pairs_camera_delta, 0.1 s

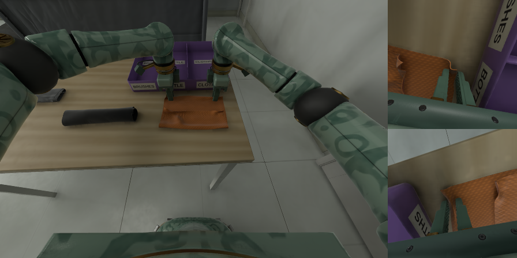R 89 -137 549, -3 54 84, -1 84 -54, 14. L -96 -139 550, 0 54 84, 0 -84 54, 15. Base. Head 0 57. Camera 401, 0 -54 -84

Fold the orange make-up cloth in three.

R: position x=+1 y=+3 z=+1 grip=-3 | L: position x=-1 y=+3 z=+0 rotation rx=+0.0 ry=+0.0 rz=+0.1 grip=-3 | base forward=+0 left=+0 turn_left=+0.0 | head pan=-0.2 tilt=+0.0
